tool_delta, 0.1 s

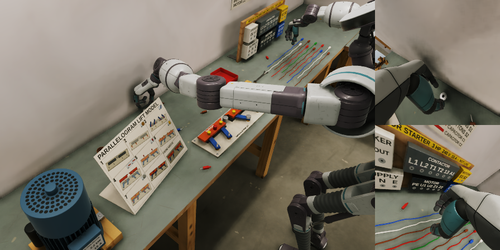R 697 932 1896, 0 100 0, -18 0 98, 38, tips 21 28 154, 34 87 154, 9 87 154. L -235 1029 1320, 0 100 0, 94 -1 33, 22, tips 21 -28 153, 22 -88 154, 9 -54 93. Base. Camera 1085, 0 67 74, 100 0 0

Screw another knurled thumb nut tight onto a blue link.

R500500500500500500500t500500500i500500500m500501500 L501501507501500500499t500500500i500500500m499500500 B500500500
